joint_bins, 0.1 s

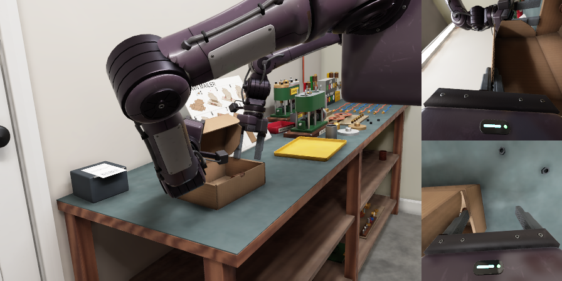R joints 82 42 -102 87 -60 6 135, 516 -159 62, 2 28 -96, -2 -96 -28, 100. L joints 62 50 -116 94 48 25 -35, 521 52 194, 46 -87 17, 33 -1 -94, 2. Torso joints 762. Base. Camera -139 782 397, 63 -74 -24, -77 -64 -6

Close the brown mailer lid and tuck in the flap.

128 128 128 128 128 128 128 231 130 130 127 131 124 127 129 98 128 128 128 128
